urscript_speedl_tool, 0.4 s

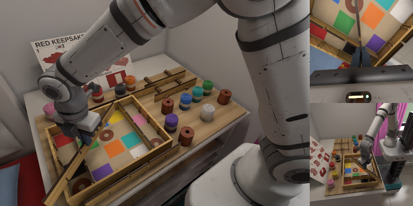R -186 449 302, 0 100 1, 96 0 -29, 3. Base. Camera 593, 3 68 73, 100 -5 0

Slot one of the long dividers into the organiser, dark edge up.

speedl(in_tool([0.065, 0.097, 0.010, -0.03, 0.03, 0.71]), a=5)
rq_move(255)
set_base([0.000, 0.000, 0.000])
